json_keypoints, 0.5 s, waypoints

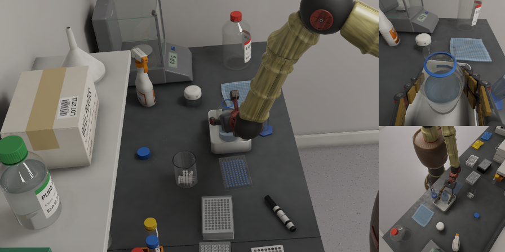R 570 -439 73, 16 -80 -58, -98 -20 0, 82. Camera 629 787 1132, 4 -75 -66, -100 2 -8
{"arm": {"points": [550.0, -342.5, 141.9, 619.4, -428.4, 72.8, 519.8, -448.8, 72.8]}}

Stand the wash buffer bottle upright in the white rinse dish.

{"arm": {"points": [546.9, -335.7, 147.4, 624.5, -419.9, 78.4, 509.0, -443.5, 78.0]}}
